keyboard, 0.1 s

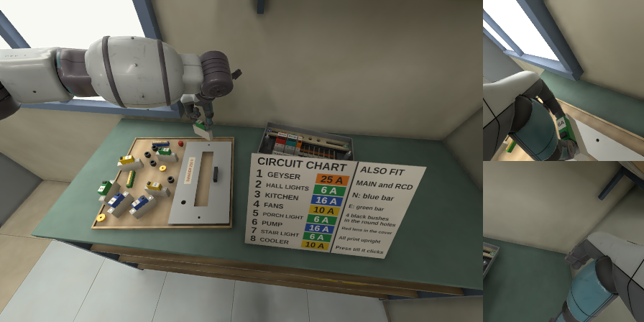R 564 214 244, 0 100 0, 54 0 84, 119, tips 21 -14 152, 30 130 154, 6 130 155. L -152 454 539, 0 100 0, 83 1 -55, 23, tips 21 -28 153, 22 -88 154, 9 -55 79. Base. Head 3 52. Camera 623, 0 79 62, 100 0 0

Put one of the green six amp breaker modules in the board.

L> d29 s1 e5 x15
